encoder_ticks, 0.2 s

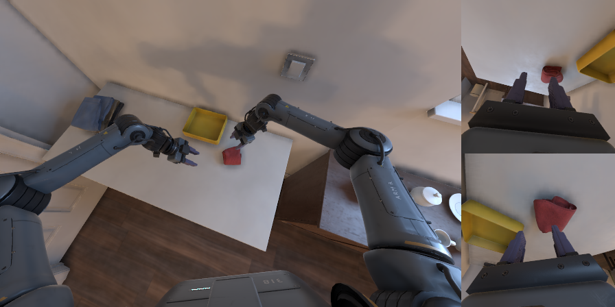R joints 70 25 -88 73 -61 0 23, 547 -61 120, 1 38 -93, -93 -33 -15, 54. L joints 71 47 -89 97 -60 9 38, 459 138 165, -9 -49 -87, 98 -18 0, 45. Torso joints 548. Base. Head -5 69. Camera 216 -5 825, 36 -3 -93, -9 -100 0
2843,2328,1043,2876,1349,2045,2306,54,2858,2578,1035,3156,1361,2152,2483,45,548,0,0,2048,1990,2831

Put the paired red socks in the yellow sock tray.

2850,2360,1046,2921,1335,2050,2293,57,2857,2578,1035,3157,1361,2152,2484,45,548,0,0,2048,1991,2831
